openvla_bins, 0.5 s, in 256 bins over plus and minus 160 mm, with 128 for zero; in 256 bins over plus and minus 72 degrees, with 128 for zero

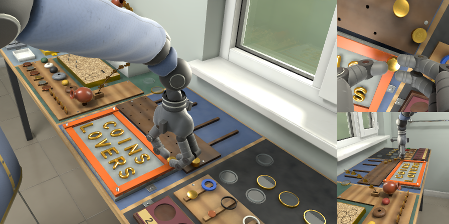R 9 133 888, -3 84 55, 80 35 -49, 13, tips 0 -20 158, 15 17 160, -15 15 159. Base. Camera 623, 2 -84 -55

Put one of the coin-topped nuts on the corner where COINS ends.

128 126 130 125 207 180 0 128 128 128 128 128 128 128 128 128 128 128 128
